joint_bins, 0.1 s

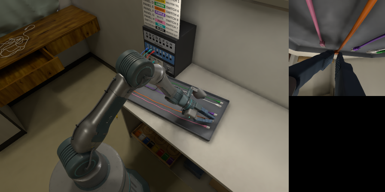R joints 6 47 107 -102 48 162, 647 -245 800, 36 -77 -53, 93 30 20, 9. Torso joints 73. Base. Camera 61 -424 1681, 40 50 -77, 70 -71 -9

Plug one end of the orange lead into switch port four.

128 128 128 128 128 128 19 128 128 128 128
